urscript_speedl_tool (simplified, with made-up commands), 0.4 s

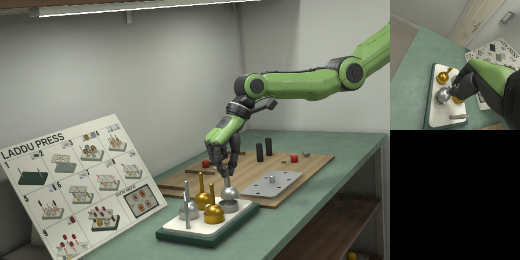R 40 388 1303, -1 100 0, -84 -1 -55, 0, tips 16 38 124, 17 57 125, 7 45 62, -11 43 55. Base. Camera 521, -2 21 98, 100 10 0

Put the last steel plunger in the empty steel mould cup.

speedl(in_tool([-0.011, 0.003, 0.020, -0.06, 0.00, 0.03]), a=5)
rq_move(255)
set_thumb([0.000, 0.000, 0.000])
set_index([0.000, 0.000, 0.000])
set_middle([0.000, 0.000, 0.000])
set_ring([0.000, 0.000, 0.000])
set_base([0.000, 0.000, 0.000])
